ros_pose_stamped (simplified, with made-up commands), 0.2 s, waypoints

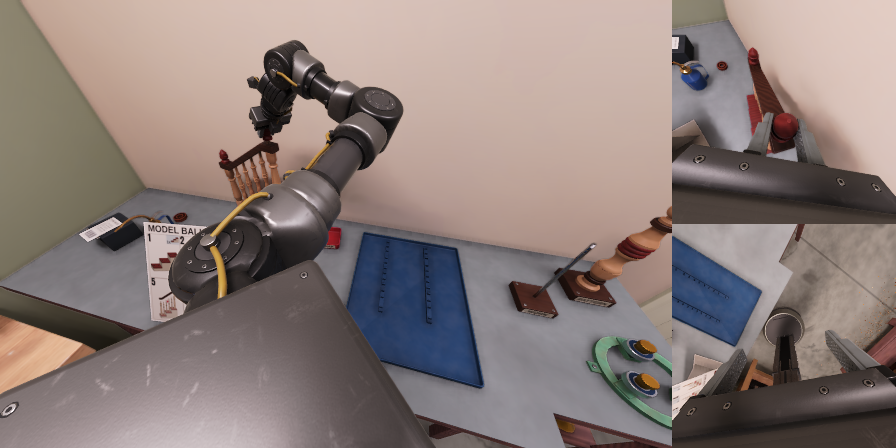R 444 -108 565, 0 0 -100, 0 -100 0, 110. L 269 846 480, -8 71 -70, 99 11 0, 31. Base. Head 60 42. Camera 92 72 758, 37 64 -67, 87 -50 0
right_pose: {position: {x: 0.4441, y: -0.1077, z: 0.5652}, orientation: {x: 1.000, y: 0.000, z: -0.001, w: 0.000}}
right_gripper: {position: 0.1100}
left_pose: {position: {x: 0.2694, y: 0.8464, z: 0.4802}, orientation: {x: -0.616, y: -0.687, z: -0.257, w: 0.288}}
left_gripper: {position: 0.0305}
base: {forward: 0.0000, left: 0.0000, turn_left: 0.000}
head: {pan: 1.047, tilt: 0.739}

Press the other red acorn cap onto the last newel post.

right_pose: {position: {x: 0.4440, y: -0.1075, z: 0.5653}, orientation: {x: 1.000, y: 0.000, z: -0.001, w: 0.000}}
left_pose: {position: {x: 0.2696, y: 0.8467, z: 0.4769}, orientation: {x: -0.616, y: -0.687, z: -0.257, w: 0.288}}
left_gripper: {position: 0.0013}
